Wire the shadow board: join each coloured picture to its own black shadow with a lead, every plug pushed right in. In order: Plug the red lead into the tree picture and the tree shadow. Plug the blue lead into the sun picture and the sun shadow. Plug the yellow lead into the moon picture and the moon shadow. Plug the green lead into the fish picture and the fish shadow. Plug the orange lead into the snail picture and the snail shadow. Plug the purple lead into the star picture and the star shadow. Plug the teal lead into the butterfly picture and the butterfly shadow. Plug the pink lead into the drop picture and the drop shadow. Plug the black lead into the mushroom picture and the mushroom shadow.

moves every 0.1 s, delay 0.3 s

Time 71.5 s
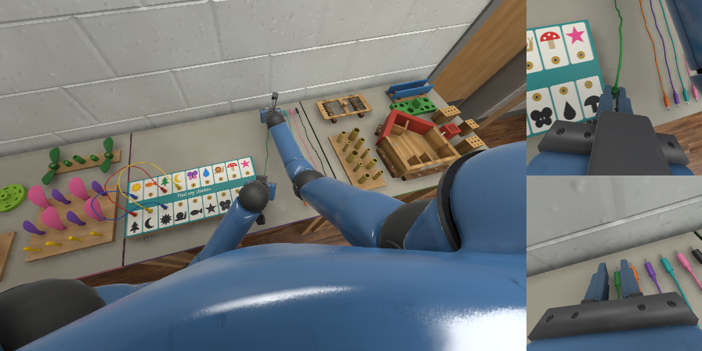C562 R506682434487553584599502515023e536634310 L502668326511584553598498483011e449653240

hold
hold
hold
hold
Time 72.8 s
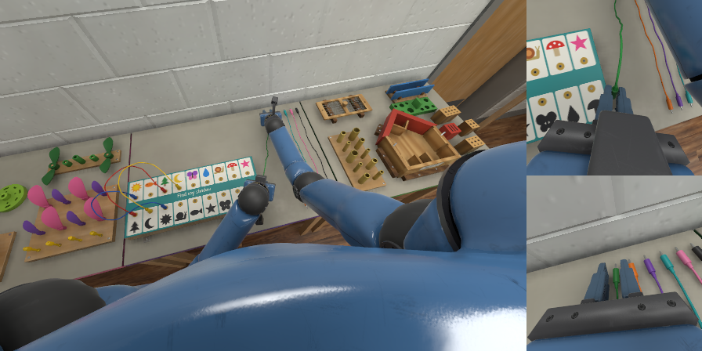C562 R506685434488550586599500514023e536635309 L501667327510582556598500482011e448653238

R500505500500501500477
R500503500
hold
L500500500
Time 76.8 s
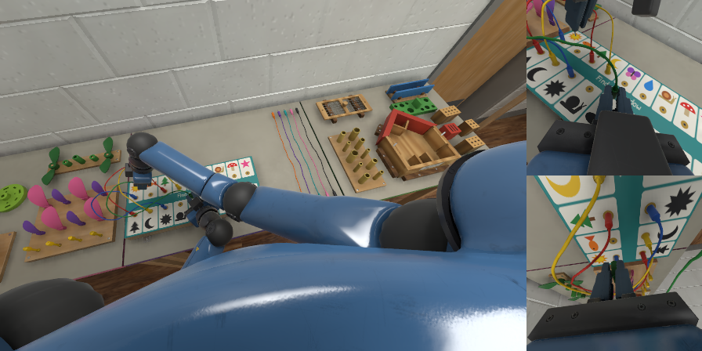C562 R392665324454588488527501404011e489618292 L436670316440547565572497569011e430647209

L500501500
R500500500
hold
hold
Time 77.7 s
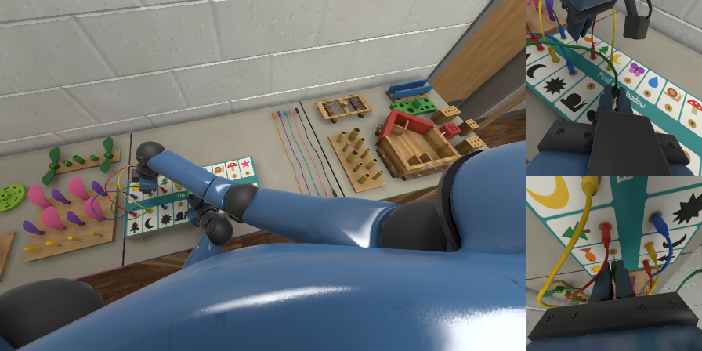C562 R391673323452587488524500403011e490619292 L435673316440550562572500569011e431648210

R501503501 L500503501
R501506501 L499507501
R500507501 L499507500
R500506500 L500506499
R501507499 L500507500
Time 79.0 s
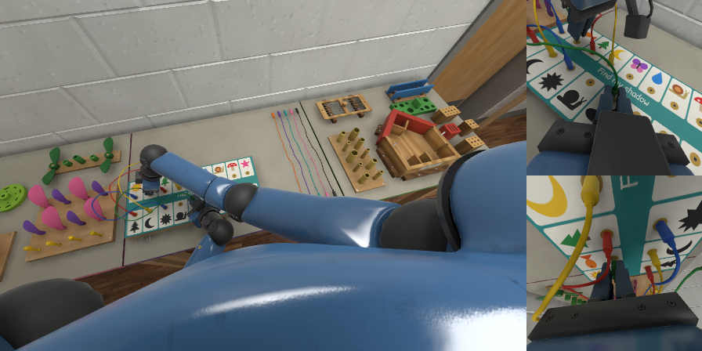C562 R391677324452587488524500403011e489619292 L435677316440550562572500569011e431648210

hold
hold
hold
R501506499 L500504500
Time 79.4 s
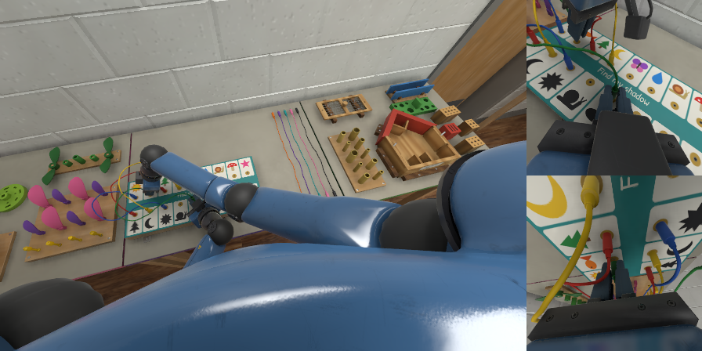C562 R391678324452587488524500403011e489619292 L435677316440550562572500569011e431648210

R501510499 L500507499499499499500
R501513499500500498500 L500509500
R501515498 L499511500498500498500
R502517498499500496500 L498512500497501498500
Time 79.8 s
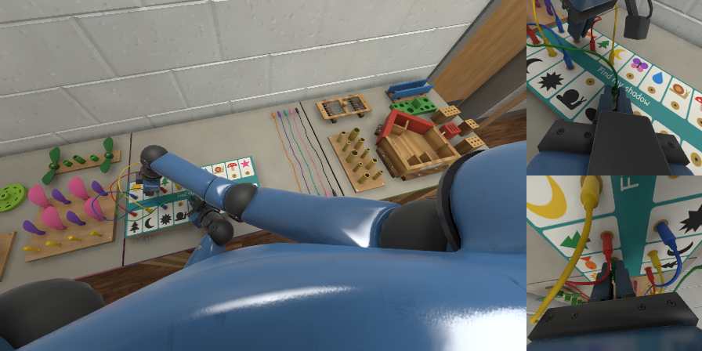C562 R391678324451587488524500403011e489619292 L435678316440550562572500570011e431648210

R502519498 L498512500
L498510500497500498500
hold
hold
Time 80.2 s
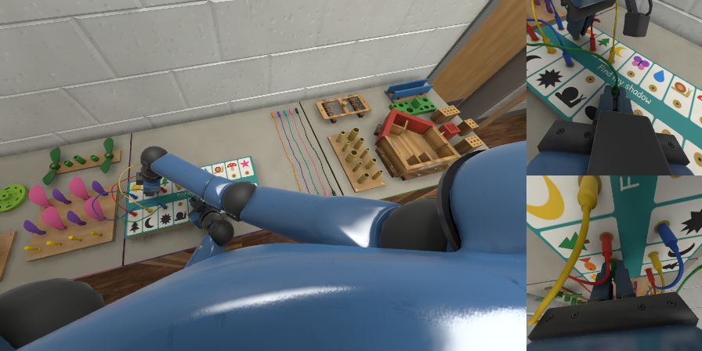C562 R390679324451587488524500403012e487618293 L434680317440550562572500570011e431648211

hold
R503516498
hold
hold
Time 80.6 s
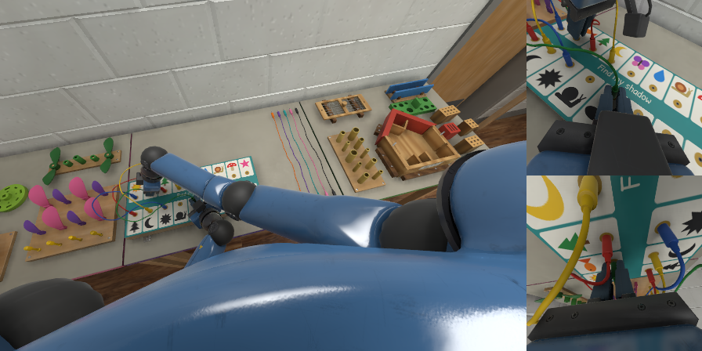C562 R390679324451587488524500403011e487617294 L434680317439550562572500570011e431648211

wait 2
R503515499
R503508500500500498500
R502502501500500499510
R502500501500500499508 L498509500
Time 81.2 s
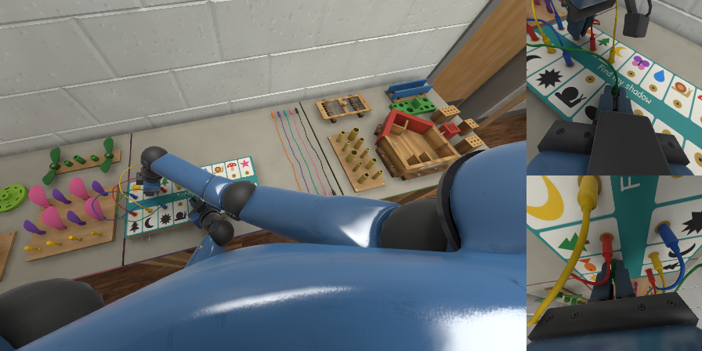C562 R390679324451587488524500403011e487617294 L434680317439550562572500570011e431648211

hold
hold
R499499501
R495493500
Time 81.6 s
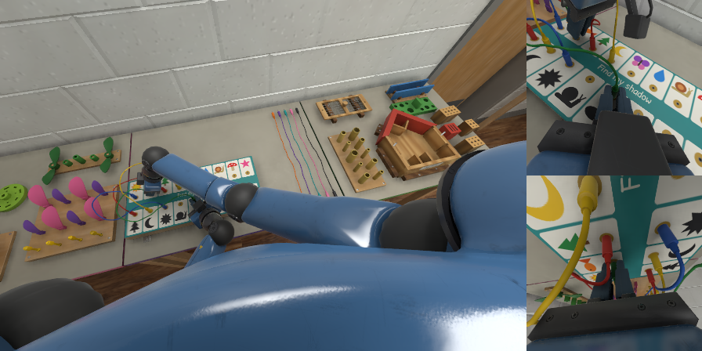C562 R391679324451586488524501403017e490619292 L435679317440550562572500570011e431648210

R492486499
R491486499
R492490499
R495496499
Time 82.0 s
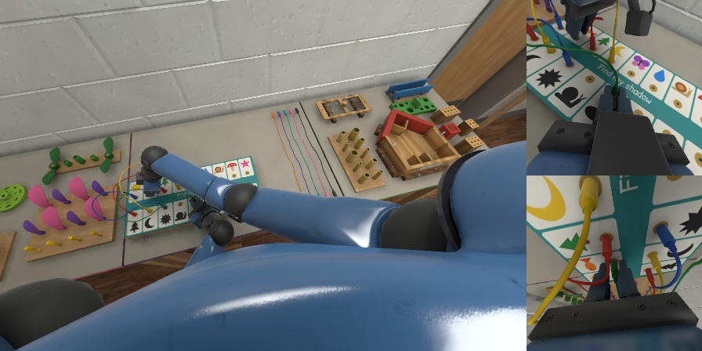C562 R391678324452587488524500403019e489619293 L435680317440550562572500570011e431648210

hold
R499501501
R499501501499500500481
hold
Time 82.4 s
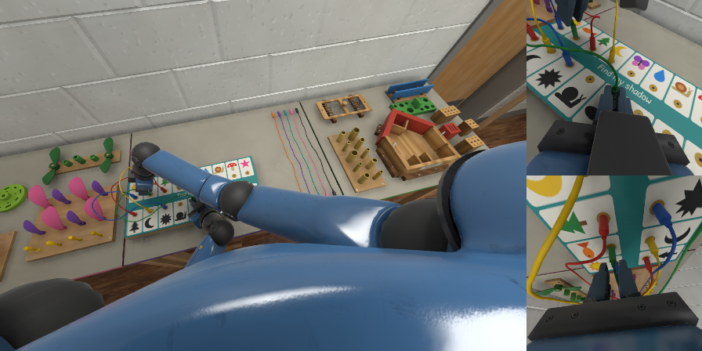C562 R388673323452587488524500403019e486616293 L435680317440550562572500570011e431648211

R499501501500500500500
hold
hold
hold
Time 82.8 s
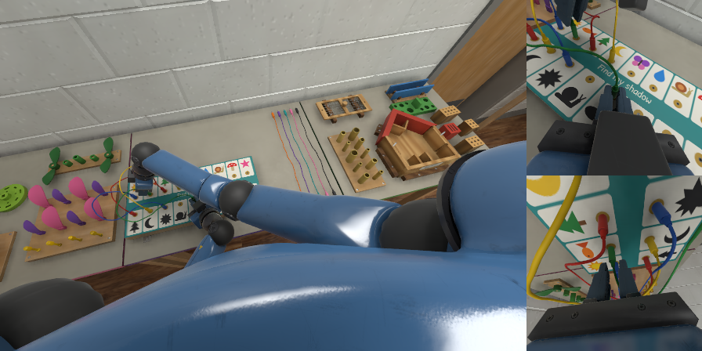C562 R388673323452587488524500403019e486616293 L435680317440550562572500570011e431648211

hold
hold
hold
hold
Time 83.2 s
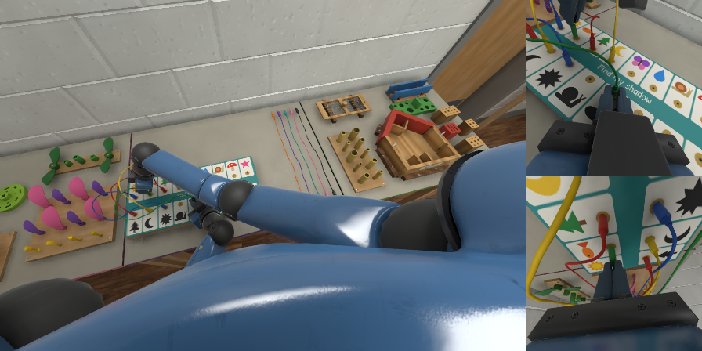C562 R388673323452587488524500403005e486616293 L435680317440550562572500570011e431648211

R499502502
R498502502
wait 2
R499510501500500499500
R499517500
R500521499
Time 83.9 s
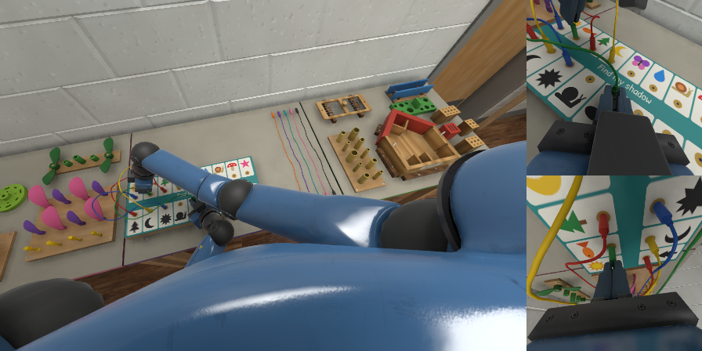C562 R387673323452587488524500403005e486615293 L435680317440550562572500570011e431648211

R500524499499500498500
R500525499
R501525499500500497500
R501525499500500497500
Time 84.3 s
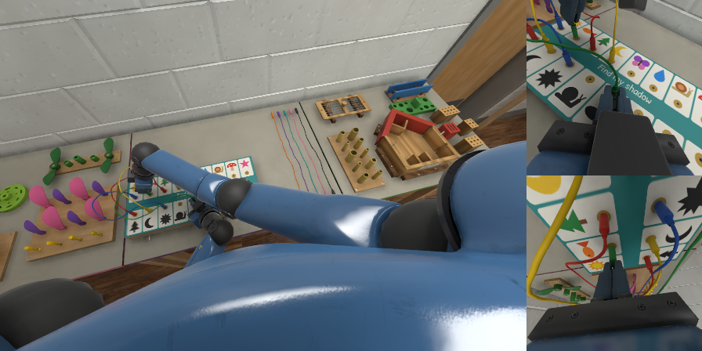C562 R386673324451586488524501403006e484614294 L434680317439550562572500570011e430648211

hold
hold
R501526498
R501527498
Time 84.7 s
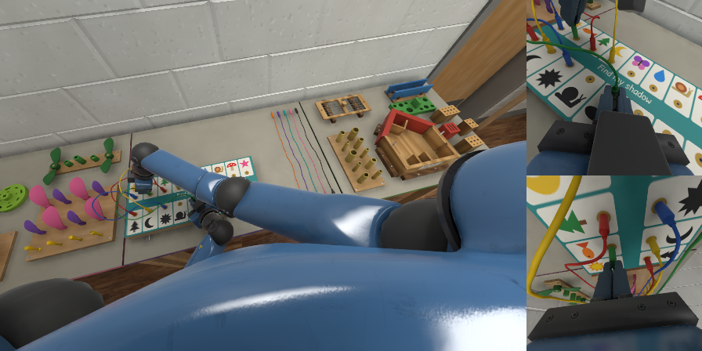C562 R386674324452587488524500403006e483612295 L433680317439550562572500570011e430648211

R501528498
R501529498
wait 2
R502528498
R504526498499500497500
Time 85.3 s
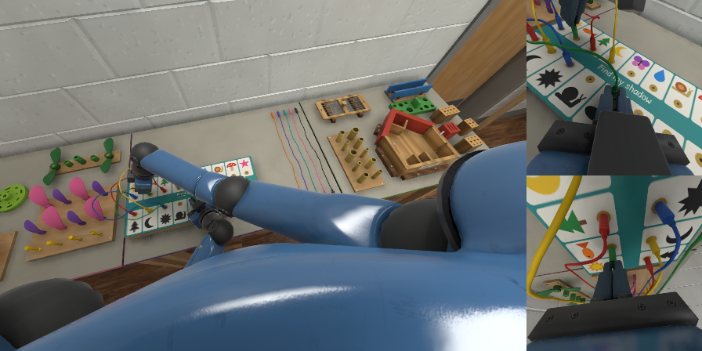C562 R385674324452587488525500403006e482612295 L433680318439550562572500570011e430648212

R506524498499500496500
R505518498
R505518497
hold
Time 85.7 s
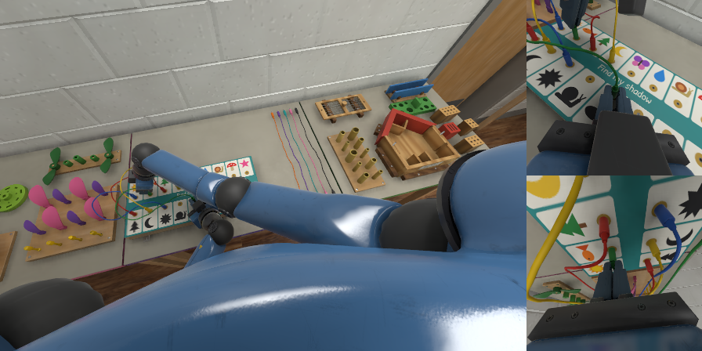C562 R387675324452587488524500403006e484613294 L434680317439550562572500570011e431648211

hold
R505518497498499496500
hold
hold
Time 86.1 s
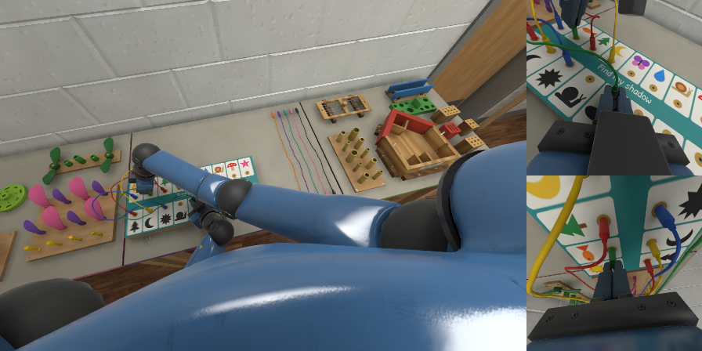C562 R387675323452587488524500403006e485614294 L434680317440550562572500570011e431648211

R502511499500500499500 L499505500499500499500
R499506501500500501500 L500502500500500500500
R498502501500500501500 L501500500
R498500502 L501498500500500500500
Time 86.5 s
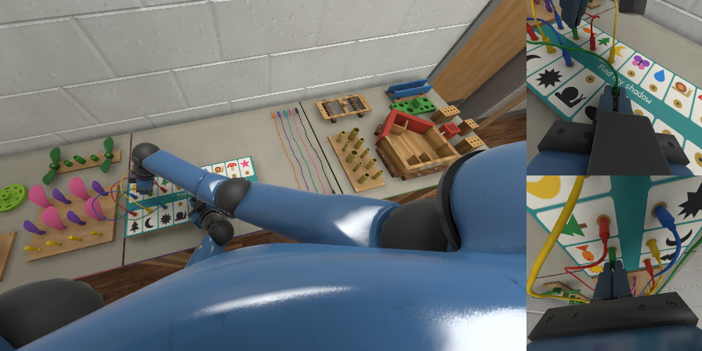C562 R387675323453587487525499403006e485613294 L435680317440550562572500570011e431648211

hold
hold
R499500501
hold
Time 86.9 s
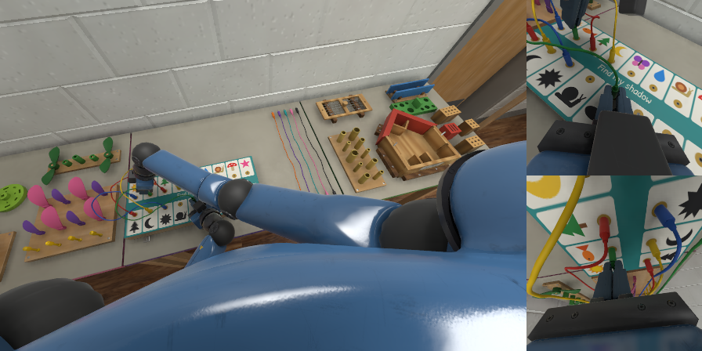C562 R388674323452587487525499403006e486615293 L435679316439550562572500570011e431648210

hold
R500500500500500500500 L500500500500500500500
hold
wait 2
L500500500500500500500
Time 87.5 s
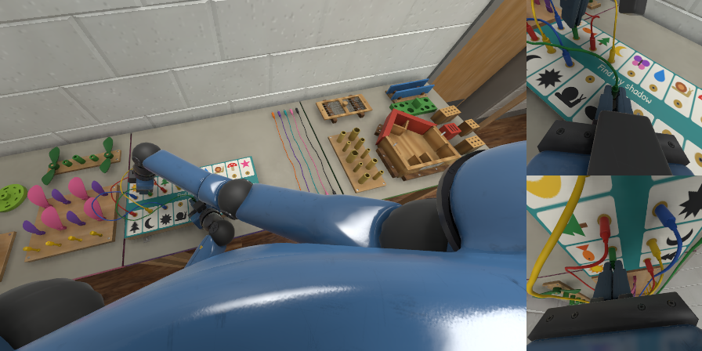C562 R388675323452587487525499403006e486614293 L435680316440550562572500570011e431648210

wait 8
R500500500500500500517 L500500500500500500512
hold
hold
hold
hold
hold
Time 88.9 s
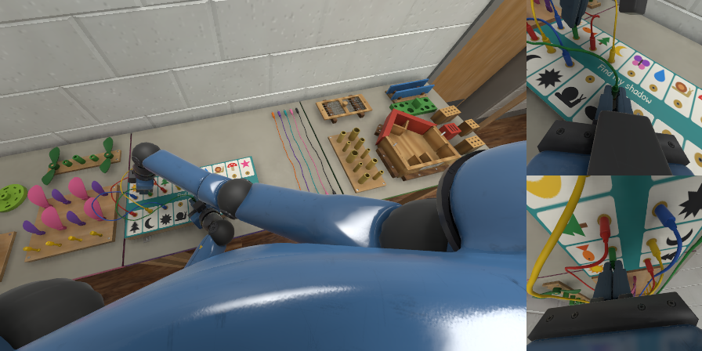C562 R388675323453587487525499403008e486614293 L435680316440551562572500570018e431648210

R501496500 L502497498
R504488502501500501500 L506492495501500500500
R508480503 L509487493
R512473503 L511484490
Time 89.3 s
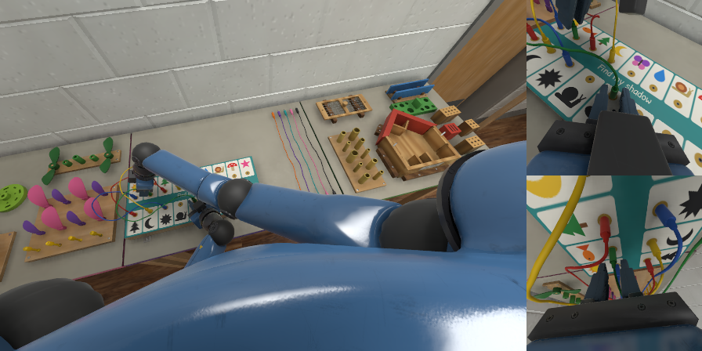C562 R388674323452587487525499403023e486614293 L435679316440551562572500570023e432648210

R513469509501499499500 L514483492500500501500
R514469519502497495500 L517484500498501502500
R518473529503494491500 L522487508495502502500
R526478537504492489500 L527489513493502502500
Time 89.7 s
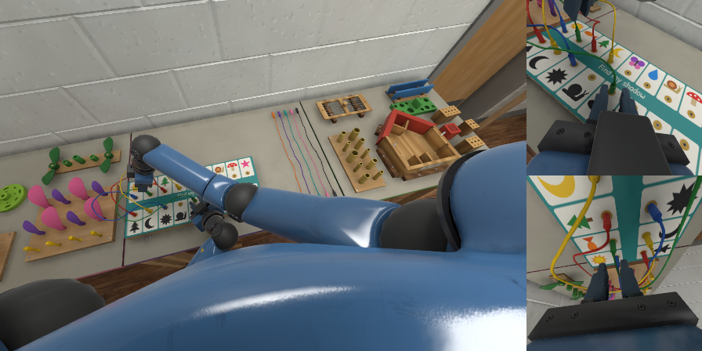C562 R392665324452587488525500403023e489619292 L440674312440550562572500570023e428648211

R534488543504491488500 L531492515492502502500
R540500546505491488500 L533496515490502502500
R543510546505491488500 L534500516489502500500
R544515546505491488500 L534502516488503498500
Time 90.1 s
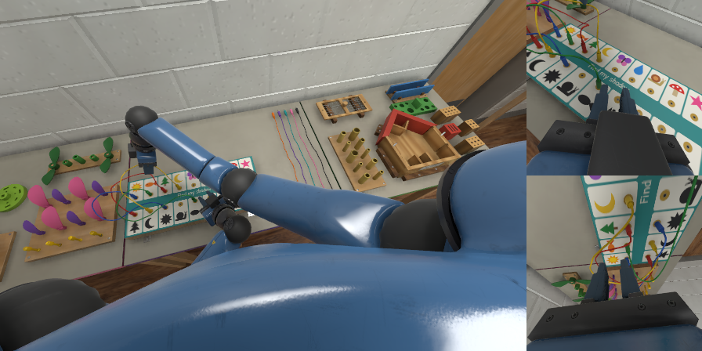C562 R400654336463592489533502405023e488612299 L449668315440552561573506568023e432650220

R544518544505492489500 L534503516488504497500
R545519543505492490500 L536505516487504497500
R546518542506492490500 L538506517487504496500
R547517541506493490500 L541507517488505494500
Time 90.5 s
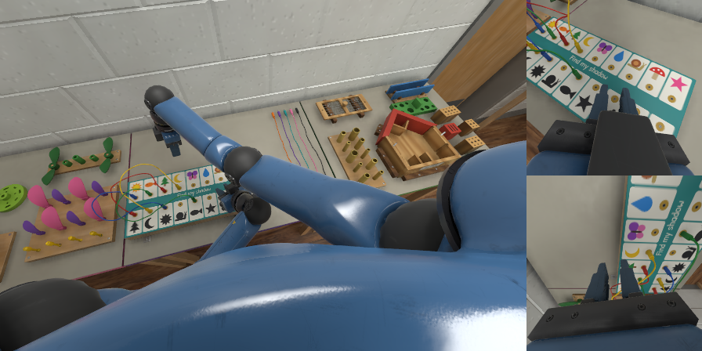C562 R421659359484598492547501412023e490604310 L465668323442563552576518562023e445653234

R547515540506493491500 L544508517488505493500
R547513539506492492500 L546508517487505493500
R547510538506492492500 L547510516487505492500
R548507538506492492500 L547513514487505492500
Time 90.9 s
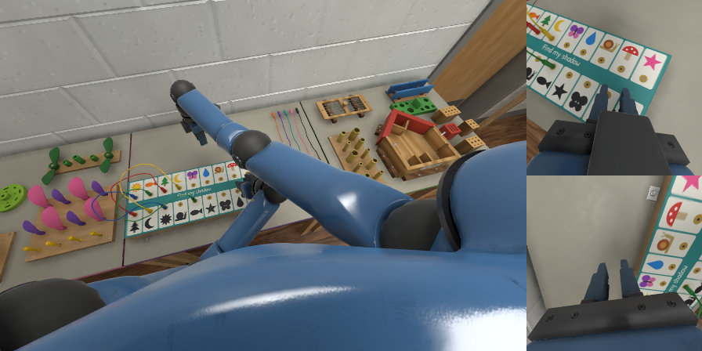C562 R439666375497600498556500417023e495600318 L480671330449574544581524554023e458651248

R549505538505492493500 L547515510485504492500
R549503537505492493500 L546518505483502492500
R549499536505491493500 L544518500482501493500
R550497536504491494500 L542514494480500493500
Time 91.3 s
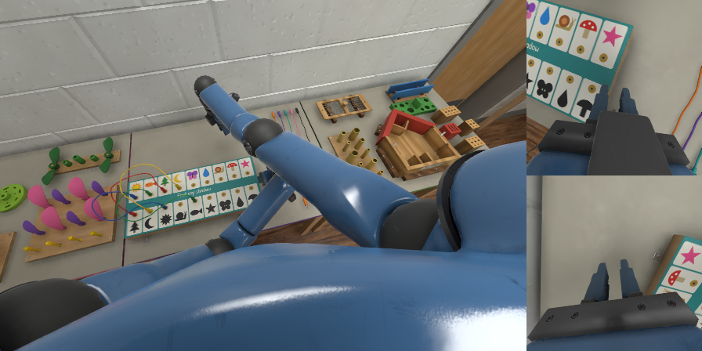C562 R463671394511599508567499426023e501598325 L504676337462588529588525541023e471645262

R551495536504491495500 L539509489480500492500
R551493534503491495500 L535506486481500490500
R552492533503490496500 L532503483481500489500
R553489533503489497500 L529500481483500488500
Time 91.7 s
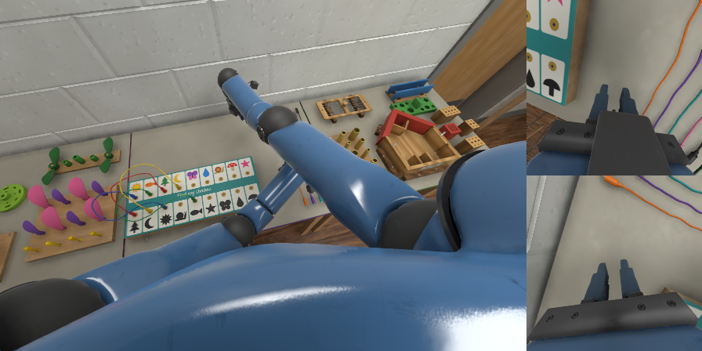C562 R485671410518597516576496436023e510595332 L523683336471596502591526533023e484634276

R552490529502490498500 L525499480485500487500
R549488527501490499500 L521499479487500486500
R543490522501491499500 L517501480490500487500
R536492517502492499500 L512502483493500489500
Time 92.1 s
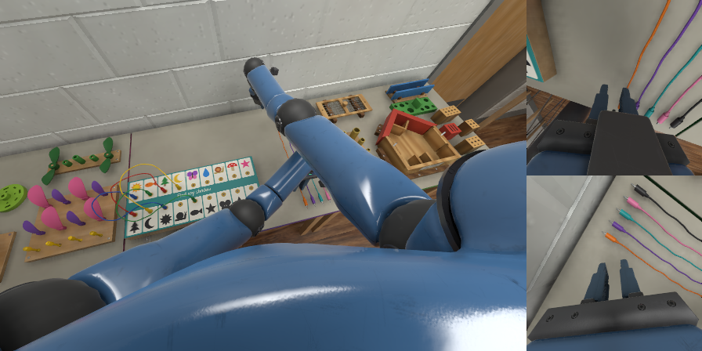C562 R509667425520595523585494448023e521594337 L537684329487596476595519526023e490626283

R527495513502494500500 L507503487495500491500
R519498509501496500500 L504503492497499493500
R511499505501498500500 L502503495498499495500
hold
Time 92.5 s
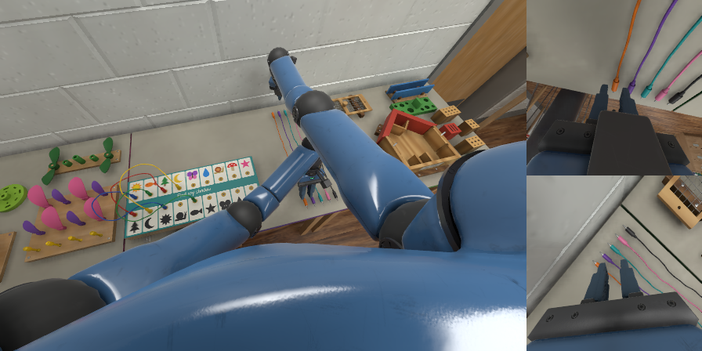C562 R527663434518595527591494460023e532592342 L543684321504593463597505524023e488627283

R501500500
hold
hold
hold
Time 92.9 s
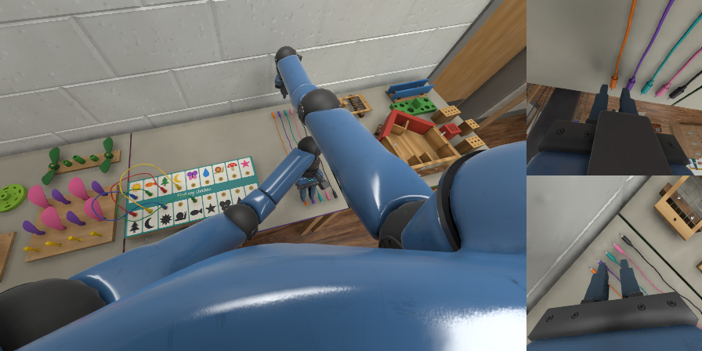C562 R531663436517594528593495462023e536591342 L544685319510591460597500525023e486629282

hold
L499500499
hold
hold
L499500500
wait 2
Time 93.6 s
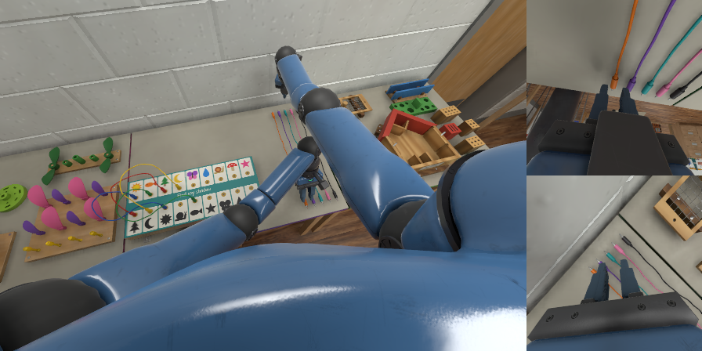C562 R531663436517594528592495462023e535591343 L544685319510591460597500525023e486630282

L500504499498500499500
L500510499494500498500
L500512500494500499500
L500511500495500499500
L500509500497500499500
L500506500499500499477
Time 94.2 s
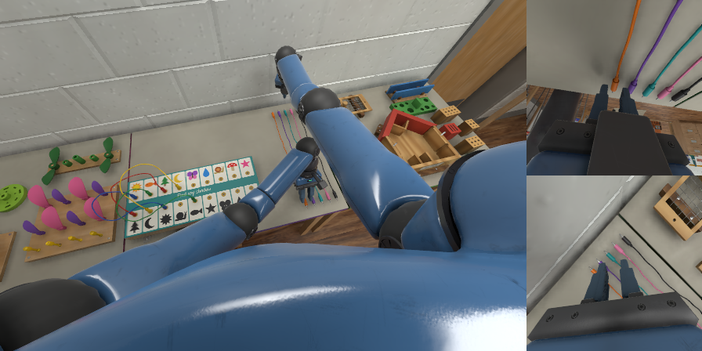C562 R531663436517594528592495462023e536591343 L544688319511589457597500525023e486628283

hold
L500502499500500500500
hold
hold
